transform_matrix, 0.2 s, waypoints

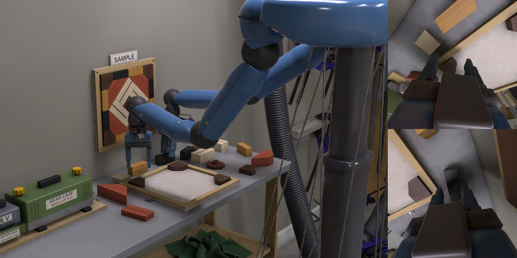R 655 -2 49, 3 12 -99, 95 -31 -1, 47. L 604 213 73, -1 0 -100, -75 -67 1, 64. Base. Camera -868 1646 852, 61 -73 -30, -76 -64 0
right matrix: 0.307 0.951 0.031 0.655 0.944 -0.308 0.116 -0.002 0.120 -0.006 -0.993 0.049; gripper: 0.047
left matrix: 0.667 -0.745 -0.009 0.604 -0.745 -0.667 0.000 0.213 -0.005 0.007 -1.000 0.073; gripper: 0.064
base: 0.000 0.000 0.000

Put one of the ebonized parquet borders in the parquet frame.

right matrix: 0.307 0.951 0.034 0.656 0.944 -0.308 0.116 -0.001 0.121 -0.004 -0.993 0.046
